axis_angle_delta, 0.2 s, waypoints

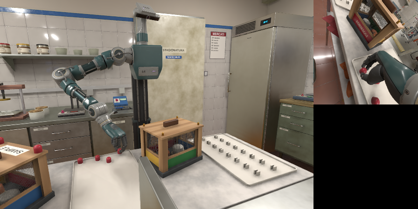R 384 -228 34, 0 0 -100, 70 71 0, 14, tips 15 32 124, 24 61 125, 6 61 125, -10 40 62, -21 40 56. Base. Camera 1166 -285 406, -93 31 -19, 32 95 -2

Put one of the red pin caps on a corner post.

position: 0.1 0.0 2.2; gripper: 0.0; thumb: 0.1 1.3 -0.4; index: -0.1 -0.8 -0.3; middle: 0.0 -0.8 -0.3; ring: 0.0 0.0 -0.3; little: 0.0 0.0 -0.2
base: 0.0 0.0 0.0
